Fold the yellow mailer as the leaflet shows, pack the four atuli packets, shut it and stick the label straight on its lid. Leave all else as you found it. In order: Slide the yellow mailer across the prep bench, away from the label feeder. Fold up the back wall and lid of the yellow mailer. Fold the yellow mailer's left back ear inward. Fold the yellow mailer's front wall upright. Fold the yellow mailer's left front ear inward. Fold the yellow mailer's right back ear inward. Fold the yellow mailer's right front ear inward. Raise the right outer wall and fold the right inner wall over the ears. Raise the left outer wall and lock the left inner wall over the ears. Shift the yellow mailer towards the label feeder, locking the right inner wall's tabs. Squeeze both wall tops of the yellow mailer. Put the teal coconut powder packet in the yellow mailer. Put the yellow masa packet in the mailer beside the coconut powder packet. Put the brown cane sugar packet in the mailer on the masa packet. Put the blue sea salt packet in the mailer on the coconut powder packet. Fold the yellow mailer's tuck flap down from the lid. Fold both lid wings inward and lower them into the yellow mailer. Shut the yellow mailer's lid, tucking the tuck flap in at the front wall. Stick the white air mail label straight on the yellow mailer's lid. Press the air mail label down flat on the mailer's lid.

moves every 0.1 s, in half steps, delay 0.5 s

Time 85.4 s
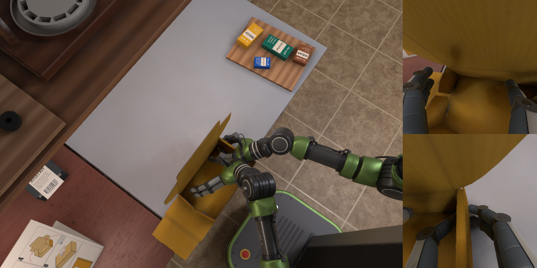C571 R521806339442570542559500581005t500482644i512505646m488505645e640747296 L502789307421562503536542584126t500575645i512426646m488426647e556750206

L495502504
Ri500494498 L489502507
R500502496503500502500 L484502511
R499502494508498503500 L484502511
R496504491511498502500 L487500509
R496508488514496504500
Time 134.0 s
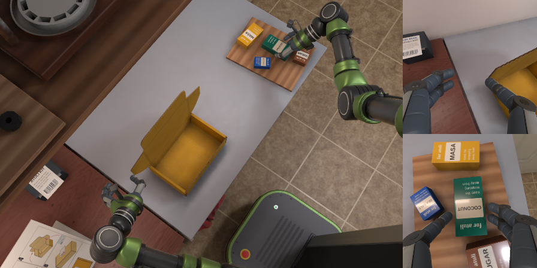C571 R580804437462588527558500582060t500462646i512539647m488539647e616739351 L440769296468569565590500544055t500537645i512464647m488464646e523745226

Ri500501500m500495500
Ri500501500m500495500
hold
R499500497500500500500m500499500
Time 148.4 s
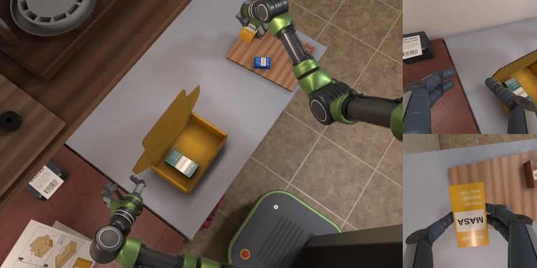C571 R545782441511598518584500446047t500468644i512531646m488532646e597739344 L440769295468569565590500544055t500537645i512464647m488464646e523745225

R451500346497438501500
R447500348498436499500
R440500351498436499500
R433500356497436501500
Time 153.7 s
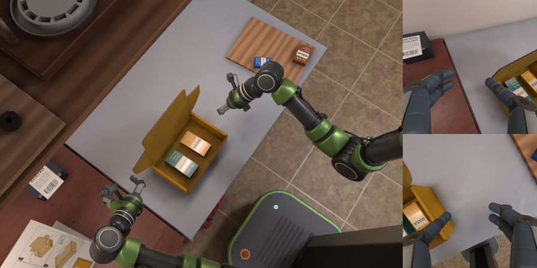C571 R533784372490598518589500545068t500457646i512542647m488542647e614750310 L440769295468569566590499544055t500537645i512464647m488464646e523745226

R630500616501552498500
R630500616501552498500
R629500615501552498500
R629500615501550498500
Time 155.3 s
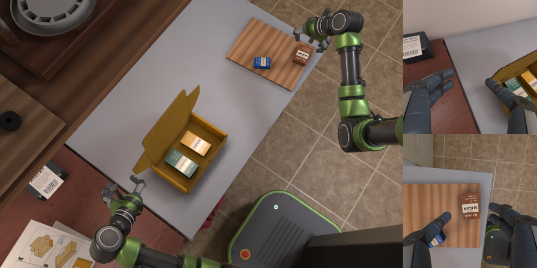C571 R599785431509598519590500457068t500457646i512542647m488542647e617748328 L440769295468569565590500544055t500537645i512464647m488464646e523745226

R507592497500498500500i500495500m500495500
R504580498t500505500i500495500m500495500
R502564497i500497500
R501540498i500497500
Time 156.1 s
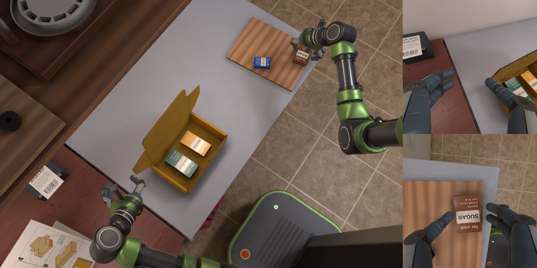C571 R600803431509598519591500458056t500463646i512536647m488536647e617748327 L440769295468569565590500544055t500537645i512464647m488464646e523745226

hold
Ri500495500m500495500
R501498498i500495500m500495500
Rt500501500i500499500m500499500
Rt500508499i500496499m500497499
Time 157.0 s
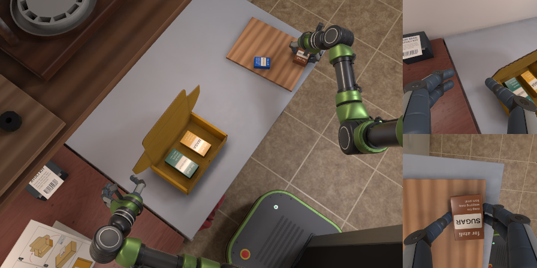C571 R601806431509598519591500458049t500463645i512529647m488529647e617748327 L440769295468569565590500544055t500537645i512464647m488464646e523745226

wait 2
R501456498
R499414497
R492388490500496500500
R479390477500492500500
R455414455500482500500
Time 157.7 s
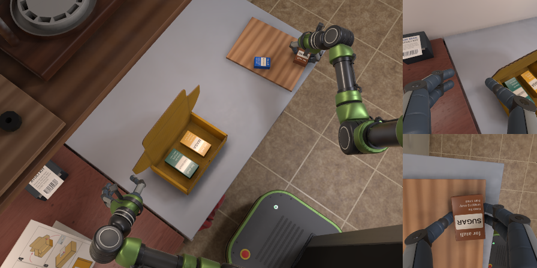C571 R601806431509598519591500458046t500466645i512529647m488529647e617748327 L440769295468569565590500544055t500537645i512464647m488464646e523745226

R431438433500472500500
R408466413500462500500
R392482398500456500500
R382494387500452500500
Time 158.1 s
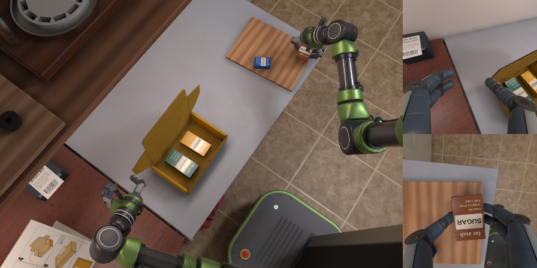C571 R600793431508598519591500459046t500466645i512529647m488529647e617748327 L440769296468569565590500544055t500537645i512464647m488464646e523745226

R380498384500452500500
R378498382499450502500
R377498384499450502500
R377498384499450502500
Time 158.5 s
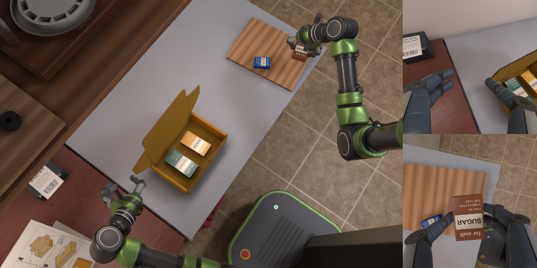C571 R588784420506598520597500474046t500466645i512529647m488529647e616749320 L440769295468569565590500544055t500537645i512464647m488464646e523745226

R377500384497450501500
R377500384499450502500
R377500384499450502500
R375500383499450502500
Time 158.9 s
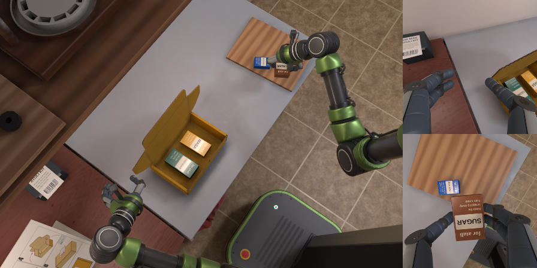C571 R568783401500598521600499501046t500466645i512529647m488529647e616750311 L440769295468569565590500544055t500537645i512464647m488464646e523745226

R374500385499450502500
R374500385497450501500
R376498386499450502500
R376498386499450502500
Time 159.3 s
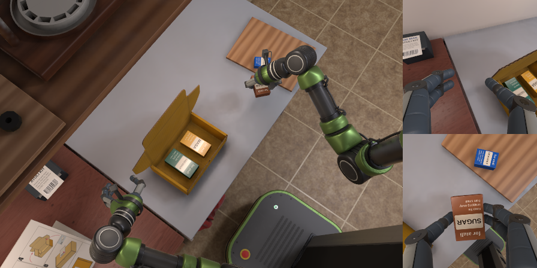C571 R547783383495598520596499529046t500466645i512529647m488529647e616750309 L440769295468569565590500544055t500537645i512464647m488464646e523745226

R374498385499450502500
R374498385497450501500
R381498389497452501500
R415498420499466502500
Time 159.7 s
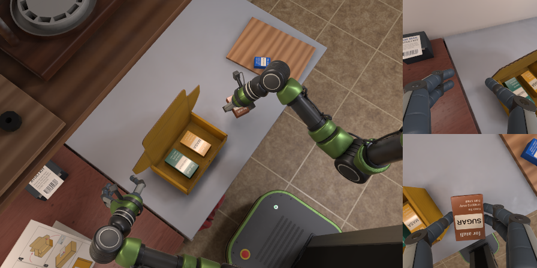C571 R527783364490598518584499554046t500466645i512529647m488529647e612750311 L440769295468569565590500544055t500537645i512464647m488464646e523745226

R452498456
hold
hold
hold
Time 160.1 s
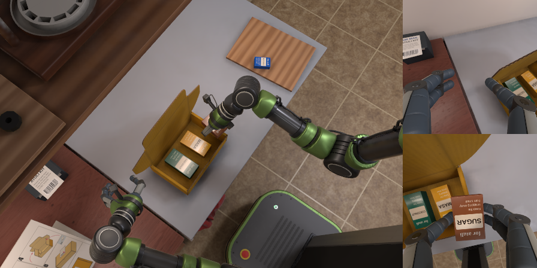C571 R506783345485598514566499576046t500466645i512529647m488529647e600748314 L440769295468569565590500544055t500537645i512464647m488464646e523745226

hold
hold
hold
R503500502
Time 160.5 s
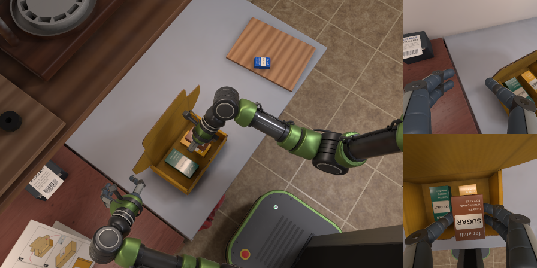C571 R498783338483598512557499582046t500466645i512529647m488529647e596747314 L440769295468569566590499544055t500537645i512464647m488464646e523745226

hold
hold
hold
hold
R503530499
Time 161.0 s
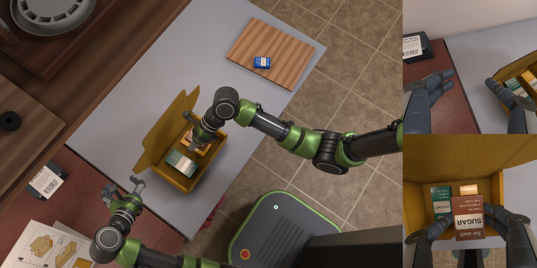C571 R498783338483598512557500582046t500466645i512529647m488529647e596747315 L440769295468569566590499544055t500537645i512464647m488464646e523745226

R503560499
R503582499
R500584500t500511499i500490498m500490498
R500570500t500504499i500496499m500497499
R503552499t500499500i500501500m500501500
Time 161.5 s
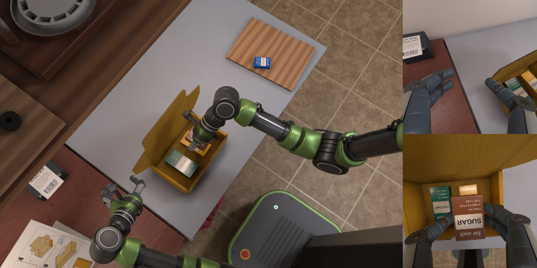C571 R498784338483598512557500582046t500466645i512529647m488529647e596747315 L440769295468569566590499544055t500537645i512464647m488464646e523745226

R503530499t500498500i500502500m500502500
Rt500497500i500504500m500503500
Rt500496500i500504500m500504500
Rm500504500
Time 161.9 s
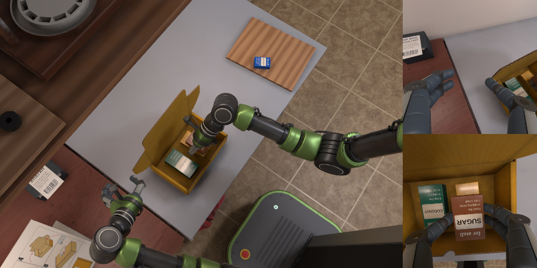C571 R498798338483598512557500582046t500466645i512529647m488529647e597748314 L440769295468569566590500544055t500537645i512464647m488464646e523745226

Rt500499500
Rt500501500i500504500m500504500
R503474499i500503500
R503434499
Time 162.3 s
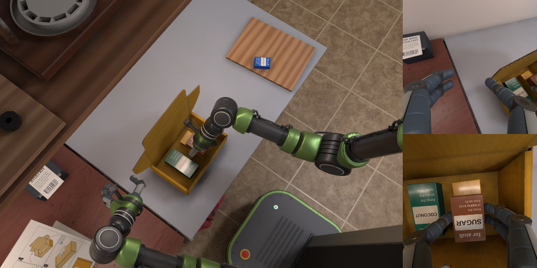C571 R498802338483598512556500583053t500462645i512533647m488532647e598748314 L440769295468569566590500544055t500537645i512464647m488464646e523745226

R508404510500502500500
R521400527500508500500
R544422558500520500500t500492501i500509500m500508500
R570454592500532500500t500490501i500510500m500510500
R589480618500542500500i500509500
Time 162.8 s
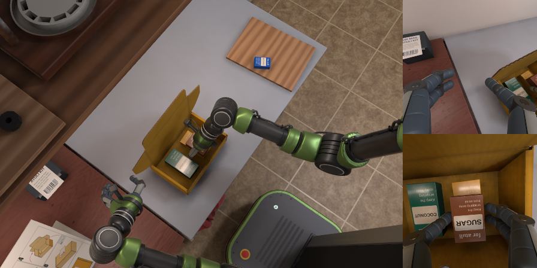C571 R498800338483598512557500582058t500462645i512536647m488536647e598748314 L440769295468569566590499544055t500537645i512464647m488464646e523745226

R599494631500548500500t500495500i500505500
R603498636500550500500
R603502636500550500500
R602502638501550498500
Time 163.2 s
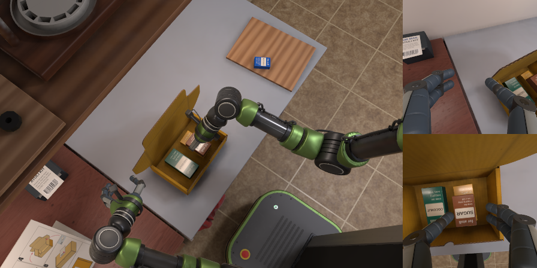C571 R502785343484598513562500579064t500459645i512540647m488540647e600748315 L440769295468569566590499544055t500537645i512464647m488464646e523745226

R602502638501550498500
R604500639501550498500
R604500639501550498500
R604500639501550498500
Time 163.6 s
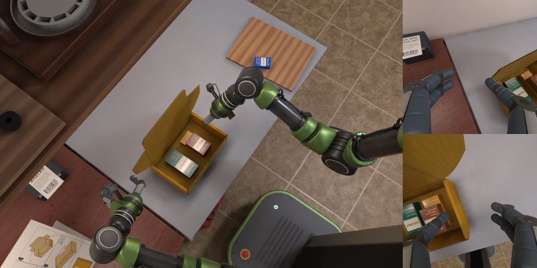C571 R517784365487598516580501560078t500452646i512547647m488546647e606749315 L440769295468569566590499544055t500537645i512464647m488464646e523745226

R604500639503550499500
R601500635503548499500
R597500630503546499500
R581500608501538498500
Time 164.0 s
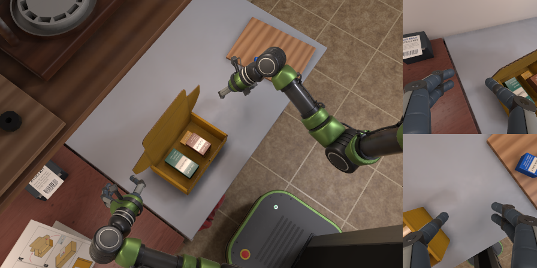C571 R534784387492598519594501535078t500452646i512547647m488547647e608749319 L440769295468569566590499544055t500537645i512464647m488464646e523745226

R556500573501526498500
R530500538501516498500
hold
R505498503
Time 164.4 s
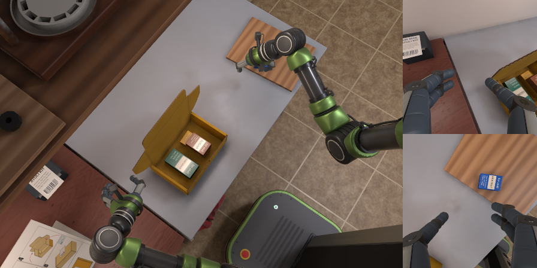C571 R551785410498598520600500508078t500452646i512547647m488547647e608747326 L440769295468569566590500544055t500537645i512464647m488464646e523745226

hold
hold
hold
hold
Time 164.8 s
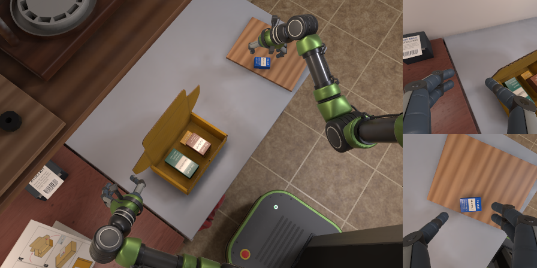C571 R560785422502598520600500493078t500452646i512547647m488547647e608746331 L440769296468569565590500544055t500537645i512464647m488464646e523745226

hold
R499498497
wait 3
R500532496t500499500i500501500m500501500
R502564494500498500500t500504500i500496500m500496500
R502590494i500495500m500495500
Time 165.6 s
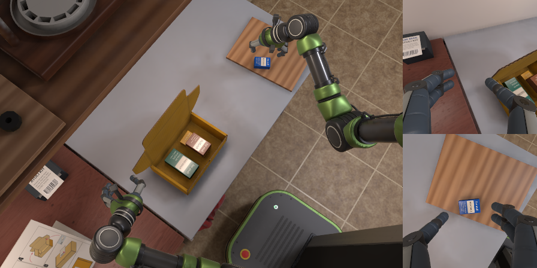C571 R560785423502598521600499492078t500452646i512547647m488547647e608746331 L440769295468569565590500544055t500537645i512464647m488464646e523745226

R503592495
R502580497t500500499i500499500m500499500
R501564498t500505500i500497500m500496500
R501538498t500503500i500498500m500499500
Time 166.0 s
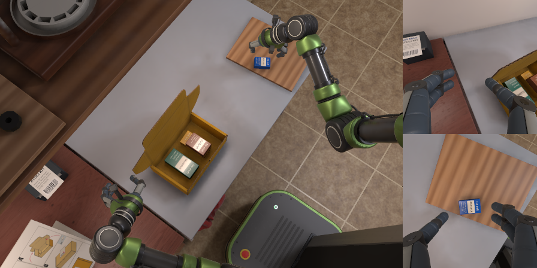C571 R560789422502598520600499493078t500452646i512547647m488547647e608747330 L440769295468569565590500544055t500537645i512464647m488464646e523745226

R501518498t500505500i500496500m500496500
Rt500501500i500499500m500500501
Rt500504500i500496500m500496500
Rt500505500i500495500m500495500
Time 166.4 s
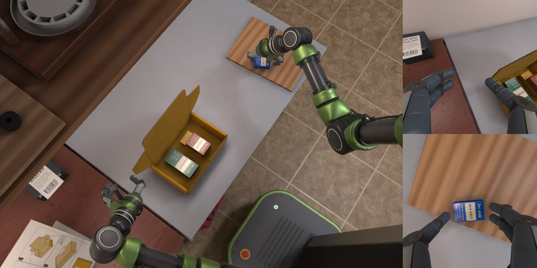C571 R560803422502598520600499493070t500455645i512543647m488542647e609747329 L440769295468569565590500544055t500537645i512464647m488464646e523745226

hold
Rt500501500i500495500m500495500
Rt500505499i500496499
Rt500512498i500492499m500492499
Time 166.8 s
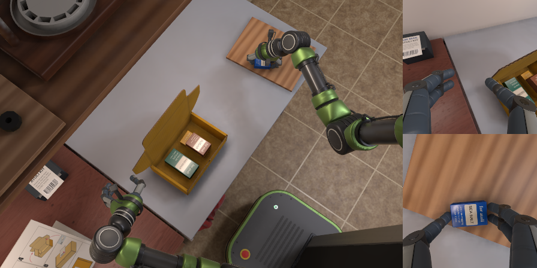C571 R560805422502598520600499493064t500459645i512540647m488540647e609747329 L440769295468569565590500544055t500537645i512464647m488464646e523745226

Rt500518496i500489498m500489498
Rt500516497m500488498
Rt500516497i500487498m500486498
Ri500486498
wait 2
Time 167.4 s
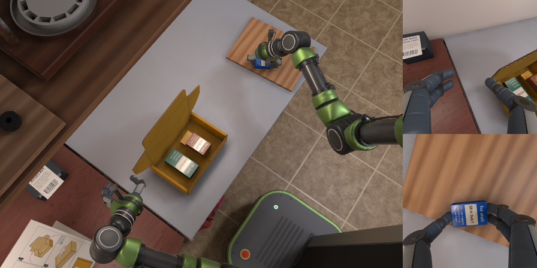C571 R560805422502598520600499493057t500463645i512537647m488537647e609747329 L440769295468569565590500544055t500537645i512464647m488464646e523745226

R501456498
R499414497
R493388489502498501500
R482390472500492500500
R463414446500484500500
R444440420500478500500
R425468394500470500500
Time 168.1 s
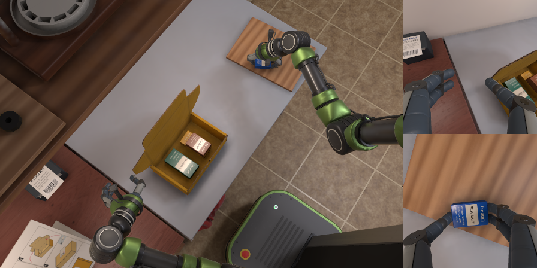C571 R560803422502598521600499493056t500464645i512537647m488537647e609747329 L440769295468569565590500544055t500537645i512464647m488464646e523745226

R414484374499464502500
R406494365499460502500
R404498361497460501500
R402498360498460499500
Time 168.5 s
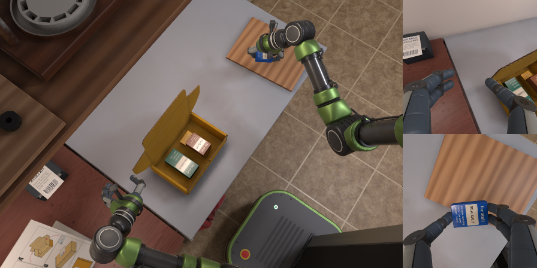C571 R556786417501598521600500499056t500464645i512537647m488537647e609747327 L440769295468569565590500544055t500537645i512464647m488464646e523745226

R402498360500460500500
R402500360499458502500
R402500360499458502500
R401498361499458502500
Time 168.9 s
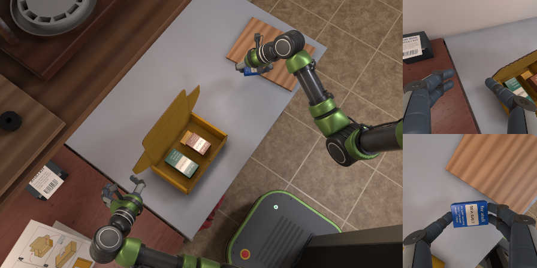C571 R541783397496598521598500518056t500464645i512537647m488537647e609749319 L440769295468569565590500544055t500537645i512464647m488464646e523745226

R401498361499460502500
R401498361499460502500
R401498361497460501500
R402498360497458501500
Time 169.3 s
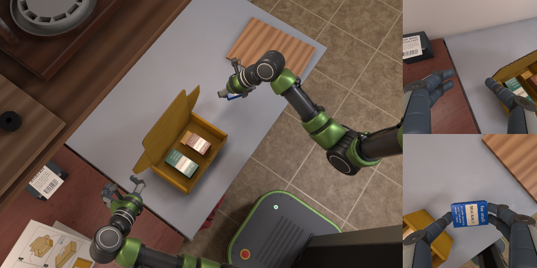C571 R525783374492598520592499540056t500464645i512537647m488537647e608749314 L440769295468569565590500544055t500537645i512464647m488464646e523745226

R401498361497458501500
R402500360499458502500
R408498368499462502500
R435498404499472502500
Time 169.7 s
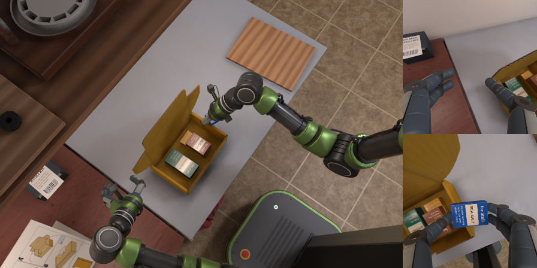C571 R508783352488598518580499560056t500464645i512537647m488537647e603749313 L440769295468569565590500544055t500537645i512464647m488464646e523745226

R465498447
hold
hold
hold
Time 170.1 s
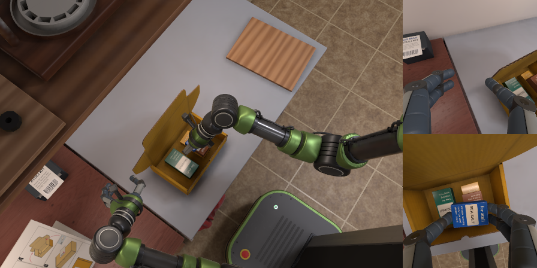C571 R492783329485598514564499577056t500464645i512537647m488537647e592746312 L440769295468569565590500544055t500537645i512464647m488464646e523745226

hold
R502498501
hold
R502498504
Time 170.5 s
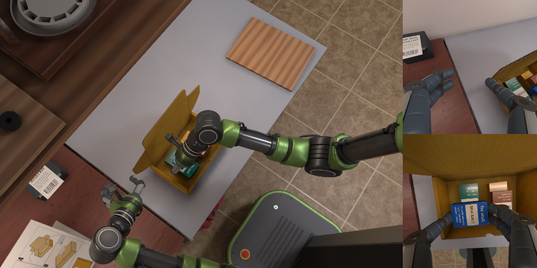C571 R485783319483598512556499583056t500464645i512537647m488537647e588745311 L440769295468569566590499544055t500537645i512464647m488464646e523745225

hold
hold
hold
hold
R503528499
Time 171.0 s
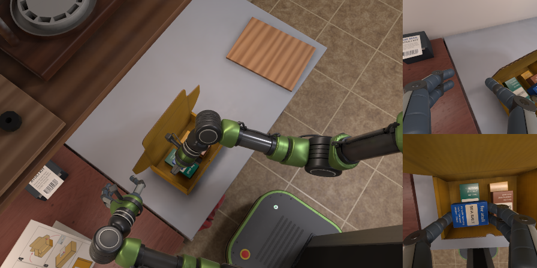C571 R485783320483598512556500583056t500464645i512537647m488537647e588745312 L440769295468569566590499544055t500537645i512464647m488464646e523745226

R504560498
R507582497
R506582499t500512498i500490498m500490498
R506568499t500504500i500497500m500496500
R504550500t500499500i500501500m500501500
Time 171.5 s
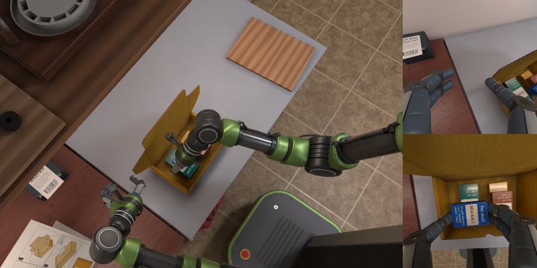C571 R485783320483598512556500583056t500464645i512537647m488537647e588745312 L440769295468569566590499544055t500537645i512464647m488464646e523745226

R503530499t500498500i500502500m500502500
Rt500497500i500503500m500503500
Rt500496500i500504500m500504500
Rt500494500i500505500m500506500
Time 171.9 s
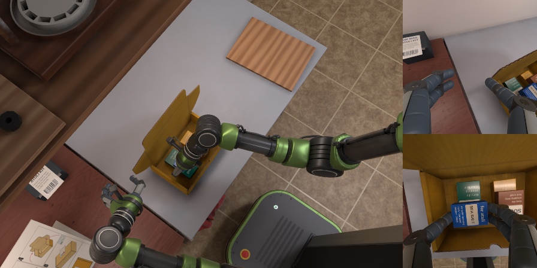C571 R486796320483598512556500583056t500463645i512537647m488537647e590746311 L440769295468569566590499544055t500537645i512464647m488464646e523745226

Rm500506500
Ri500502500
Rm500502500
hold
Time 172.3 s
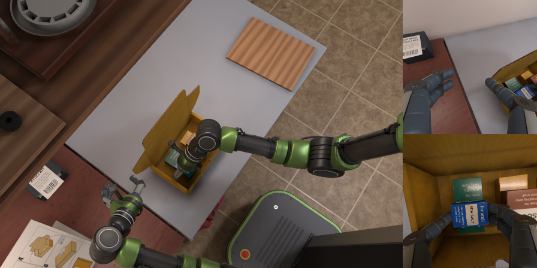C571 R486801320483598512556500583063t500460645i512540647m488539647e590746311 L440769295468569566590499544055t500537645i512464647m488464646e523745226

hold
R503456499m500500499
R502412501502498501500t500505501i500496500m500496500
R501382506514486504500i500495500m500495500
